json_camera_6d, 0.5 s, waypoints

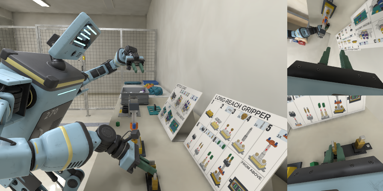R 31 263 568, 80 57 17, 7 19 -98, 11. L -26 -147 939, 30 71 -63, 93 -6 36, 31. Base. Camera 407, 1 -98 -20
{"right": {"position": [0.031, 0.263, 0.568], "rotation": [0.591, -0.798, -0.119, 0.066, 0.195, -0.979], "gripper": 0.011}, "left": {"position": [-0.026, -0.147, 0.939], "rotation": [-0.221, 0.698, 0.682, 0.930, -0.061, 0.364], "gripper": 0.031}, "base": [0.000, 0.000, 0.000]}

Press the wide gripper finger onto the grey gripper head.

{"right": {"position": [-0.003, 0.076, 0.609], "rotation": [0.592, -0.796, -0.126, 0.067, 0.204, -0.977], "gripper": 0.000}, "left": {"position": [-0.026, -0.147, 0.939], "rotation": [-0.221, 0.698, 0.682, 0.930, -0.061, 0.364], "gripper": 0.031}, "base": [0.000, 0.000, 0.000]}
